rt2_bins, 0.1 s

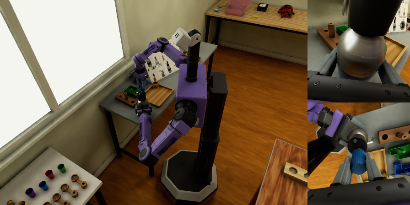R 389 -127 288, 0 -1 -100, 88 -48 0, 33. L 393 -112 101, 28 -92 -26, -96 -29 0, 88. Base. Camera 74 1067 1253, 14 -72 -68, -99 -15 -5

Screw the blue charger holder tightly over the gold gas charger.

0 128 127 128 128 128 128 255 128 128 128 128 128 128 37 128 128 128
